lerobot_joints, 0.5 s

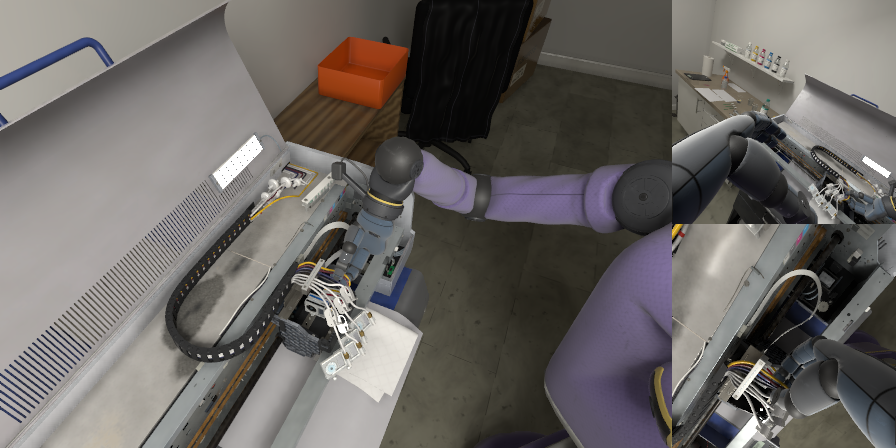R joints 27 50 8 115 69 -103 163, 487 -392 20, 73 56 -40, -28 -29 -92, 2, tips 17 31 105, 26 49 106, 7 49 106. L joints 87 30 -38 133 -117 89 -58, 395 31 274, 10 -88 -46, -99 -13 4, 83, tips 17 11 104, 26 -92 107, 7 -92 107. Torso joints 372. Camera 642 16 585, -23 -65 -72, -94 33 0
{"right_j1.pos": 26.9, "right_j2.pos": 49.7, "right_j3.pos": 7.6, "right_j4.pos": 115.0, "right_j5.pos": 68.8, "right_j6.pos": -103.4, "right_j7.pos": 162.9, "right_grip.pos": 2, "right_thumb_x.pos": 16.8, "right_thumb_y.pos": 31.2, "right_thumb_z.pos": 105.3, "right_index_x.pos": 26.3, "right_index_y.pos": 48.8, "right_index_z.pos": 106.2, "right_middle_x.pos": 7.2, "right_middle_y.pos": 48.8, "right_middle_z.pos": 106.1, "left_j1.pos": 86.7, "left_j2.pos": 29.6, "left_j3.pos": -37.8, "left_j4.pos": 133.5, "left_j5.pos": -117.3, "left_j6.pos": 88.9, "left_j7.pos": -58.5, "left_grip.pos": 100, "left_thumb_x.pos": 16.7, "left_thumb_y.pos": 10.8, "left_thumb_z.pos": 104.2, "left_index_x.pos": 26.3, "left_index_y.pos": -91.7, "left_index_z.pos": 106.6, "left_middle_x.pos": 7.2, "left_middle_y.pos": -91.7, "left_middle_z.pos": 106.6, "t1.pos": 371.5}

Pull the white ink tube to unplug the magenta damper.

{"right_j1.pos": 35.0, "right_j2.pos": 55.9, "right_j3.pos": -0.6, "right_j4.pos": 103.9, "right_j5.pos": 85.9, "right_j6.pos": -103.3, "right_j7.pos": 168.3, "right_grip.pos": 0, "right_thumb_x.pos": 16.7, "right_thumb_y.pos": 31.8, "right_thumb_z.pos": 105.4, "right_index_x.pos": 26.3, "right_index_y.pos": 43.9, "right_index_z.pos": 105.2, "right_middle_x.pos": 7.2, "right_middle_y.pos": 43.9, "right_middle_z.pos": 105.2, "left_j1.pos": 86.5, "left_j2.pos": 29.7, "left_j3.pos": -37.7, "left_j4.pos": 133.7, "left_j5.pos": -117.2, "left_j6.pos": 88.9, "left_j7.pos": -58.5, "left_grip.pos": 100, "left_thumb_x.pos": 16.7, "left_thumb_y.pos": 10.8, "left_thumb_z.pos": 104.2, "left_index_x.pos": 26.3, "left_index_y.pos": -91.7, "left_index_z.pos": 106.6, "left_middle_x.pos": 7.2, "left_middle_y.pos": -91.7, "left_middle_z.pos": 106.6, "t1.pos": 371.9}
